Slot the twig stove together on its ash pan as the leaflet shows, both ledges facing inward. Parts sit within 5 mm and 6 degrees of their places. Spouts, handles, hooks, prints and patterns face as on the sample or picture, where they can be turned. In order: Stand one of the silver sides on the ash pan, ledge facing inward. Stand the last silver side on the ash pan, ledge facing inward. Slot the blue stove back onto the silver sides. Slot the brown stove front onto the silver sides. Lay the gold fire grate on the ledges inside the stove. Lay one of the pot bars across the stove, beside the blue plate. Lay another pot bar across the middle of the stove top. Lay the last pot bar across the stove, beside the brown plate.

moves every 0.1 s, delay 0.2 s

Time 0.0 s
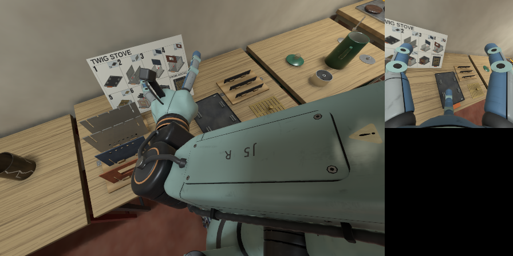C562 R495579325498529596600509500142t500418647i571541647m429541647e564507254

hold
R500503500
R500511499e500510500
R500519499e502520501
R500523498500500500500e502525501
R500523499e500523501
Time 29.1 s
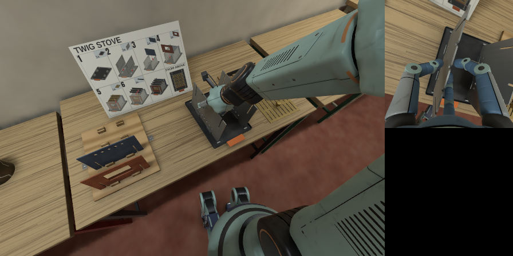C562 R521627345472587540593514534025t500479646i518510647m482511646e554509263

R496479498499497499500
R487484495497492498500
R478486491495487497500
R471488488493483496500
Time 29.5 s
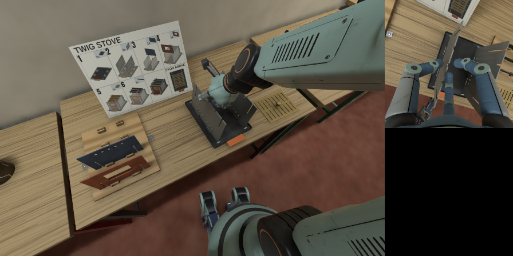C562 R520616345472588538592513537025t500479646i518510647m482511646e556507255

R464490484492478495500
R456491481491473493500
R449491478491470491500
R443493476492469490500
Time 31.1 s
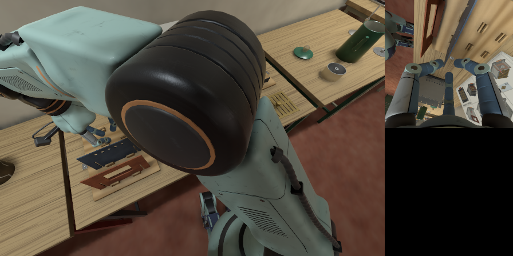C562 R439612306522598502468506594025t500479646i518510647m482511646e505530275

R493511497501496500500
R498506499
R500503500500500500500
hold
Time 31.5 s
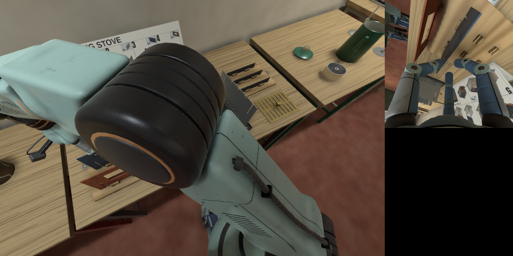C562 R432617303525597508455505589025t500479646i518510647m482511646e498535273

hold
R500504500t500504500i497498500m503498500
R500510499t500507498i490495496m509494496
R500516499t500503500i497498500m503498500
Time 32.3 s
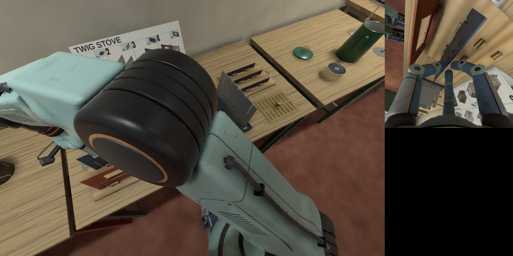C562 R432625302525597508455505589011t500486645i511506645m489506644e496537274

R500512500
R500507500t500495502i509505504m492504504
Ri503502501m497502501
Rt500499500
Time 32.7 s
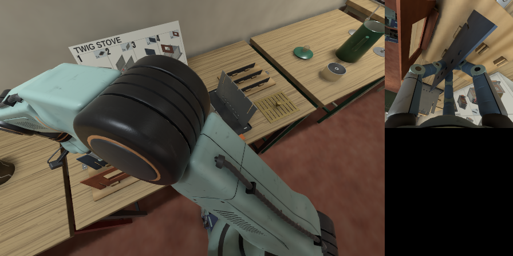C562 R432633302525597508455505589014t500484647i513508646m488507646e494539274

Rt500505500i495497500m505497500
hold
Rt500505500i495497500m505497500
Rt500505500i495497500m505497500
Rt500505500i495497500m505497500
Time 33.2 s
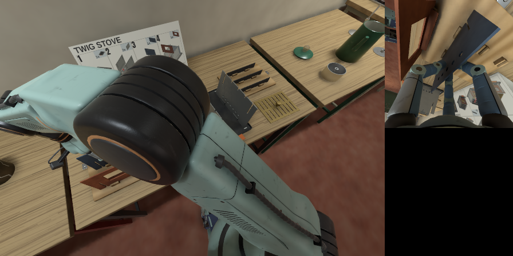C562 R432633302525597508455505589011t500487647i512507647m488507647e494539274

Rt500500499m506497499
Rt500507496i491494494m509494494
Rt500520488i478486482m522486482
Rt500530479i467480467m532480468
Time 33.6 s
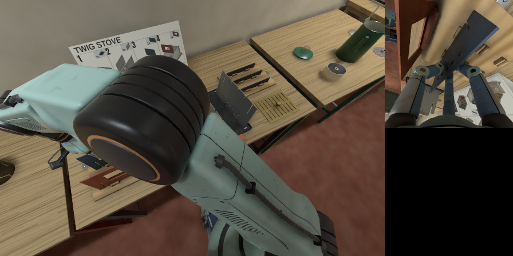C562 R432633302525597508455505589004t500489648i508505648m493505648e494539274

Rt500531477i466480464m534480464
hold
R500496500t500530478
R500492500
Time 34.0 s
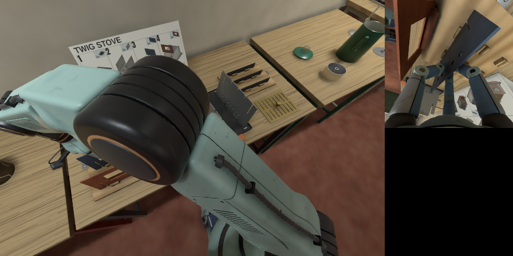C562 R432633302525597508455505589000t500491646i505504646m495504646e494539274

R500487500
R500484501
R499484501
R499489500
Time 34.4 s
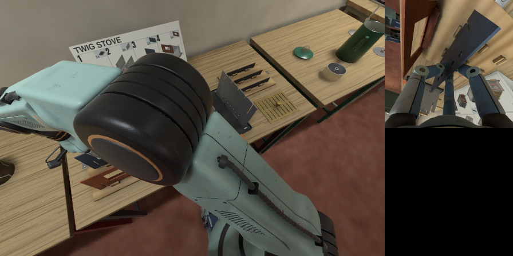C562 R432631302525597508455505589000t500491646i505504646m495504646e495538274

R500494499
hold
hold
hold
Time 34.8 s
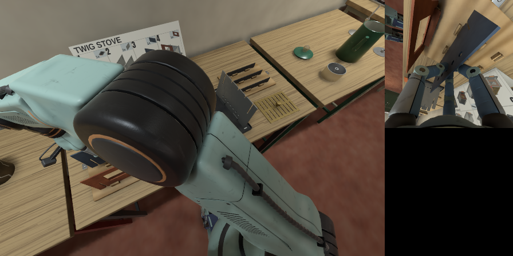C562 R432626302525597508455505589000t500491646i505504646m495504646e496537274

R502496502500502500500
R505493504500504500500
R509491507500508500500
R513489509500513500500
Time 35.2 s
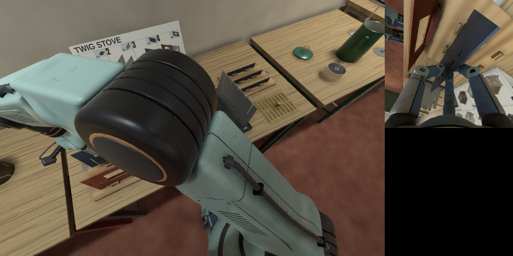C562 R433626303525597507457504590000t500491646i505504646m495504646e496537274

R517486514501518500500
R521484517501522500500
R524483519500525500500
R526483520500528500500
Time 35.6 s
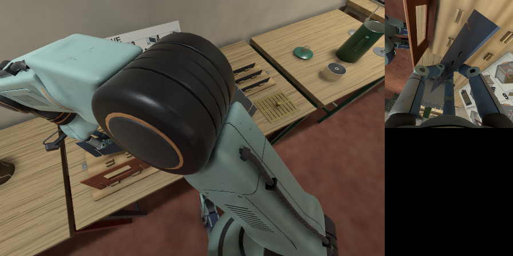C562 R438622307526597503474504596000t500491646i505504646m495504646e500535276

R526483521500529500500
R527483521500529500500
R529482522501529499500
R530482523501529499500
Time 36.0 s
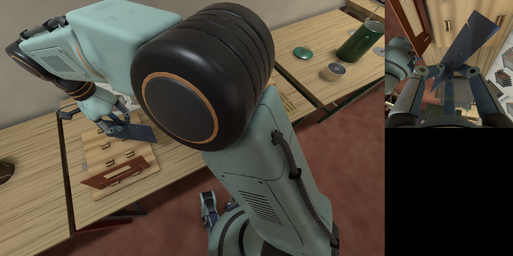C562 R450614316524597492520503598000t500491646i505504646m495504646e508531281

R531482524500529499500
R532482525500529500500
R533482525500528500500
R534482525500528499500
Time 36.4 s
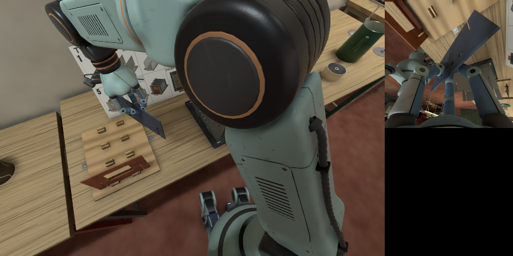C562 R463607326519597482561503579000t500491646i505504646m495504646e517527284

R533483525501528499500
R534483526501529499500
R534484526500529499500
R534484526500529499500
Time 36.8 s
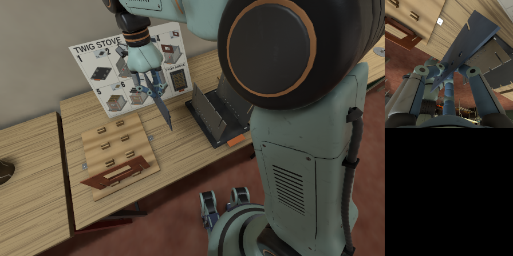C562 R478600337510597476589502546000t500491646i505504646m495504646e527524287

R533485525500528499500
R533486524500528499500
R532487524501528499500
R531488523500528500500
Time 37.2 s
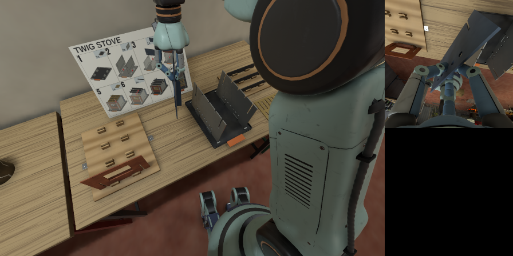C562 R492594349500596474600501503000t500491646i505504646m495504646e535523290

R530490522500529500500
R528492521500529499500
R527493519500528499500
R527495519500528499500
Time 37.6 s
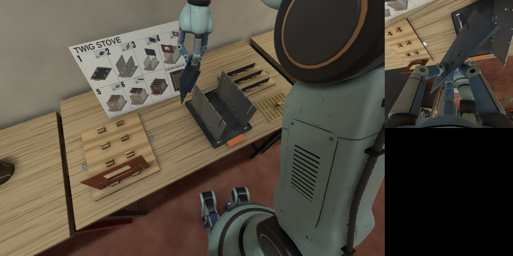C562 R506590359489596476591500459000t500491646i505504646m495504646e541523292

R526497519500527499500
R525501519500526500500
R522505516500522500500
R518510513500516500500
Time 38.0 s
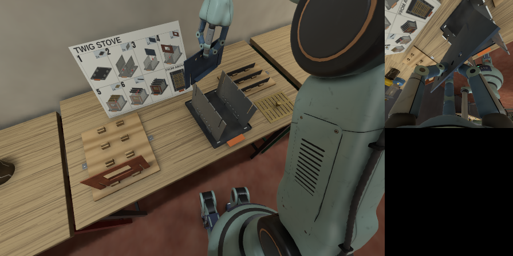C562 R517589368481597482566499425000t500491646i505504646m495504646e547524294

R511514508500509499500
R505515504500505499500
R502511501
R501505500
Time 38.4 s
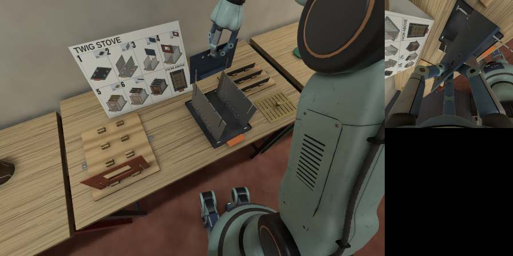C562 R523594373478597486549498413000t500491646i505504646m495504646e550525296

R501501500
hold
hold
hold
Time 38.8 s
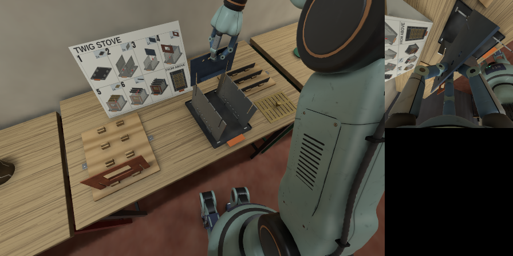C562 R524597373478597486548498412000t500491646i505504646m495504646e550525296

hold
R499501500
R499504501
R500506501
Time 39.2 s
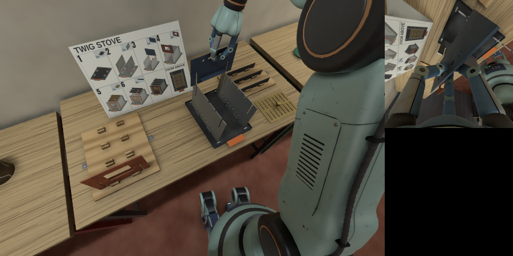C562 R524597373478597486548498412000t500491646i505504646m495504646e550525296

R501508500
R501510499
R500512500
R500517500
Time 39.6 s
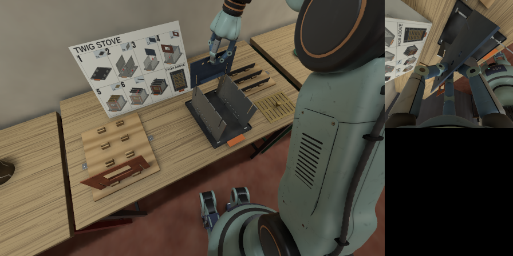C562 R524601374478597486548498412000t500491646i505504646m495504646e550526297

R500522500
R500521500
R500518500
R501514499
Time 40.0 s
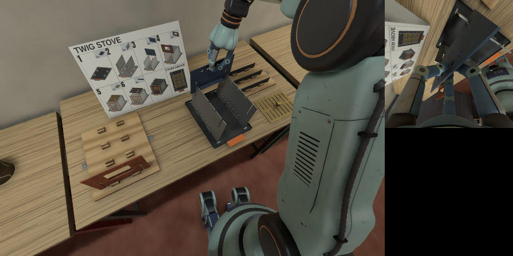C562 R524610373478597486548498412000t500491646i505504646m495504646e550527298

R501510499501500500500
R499509499
R498510499
R497511498
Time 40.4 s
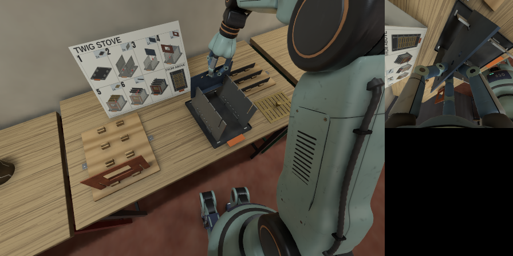C562 R524616373478597486548498412000t500491646i505504646m495504646e549528300

R497512498
R498514498
R499515499
R500513500
